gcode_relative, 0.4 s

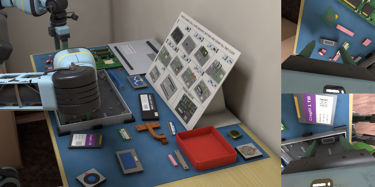R 374 -148 31, 1 0 -100, -100 -2 -1, 69. L 419 385 51, 0 1 -100, 23 -97 -1, 80. Base. Camera 223 -1200 734, 29 82 -50, 94 -33 1

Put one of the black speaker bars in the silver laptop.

T1 G91 G1 X0.1 Y-0.1 Z-2.3 A0.0 B0.0 C0.0 S59.5
T2 G91 G1 X-0.1 Y-0.5 Z-2.0
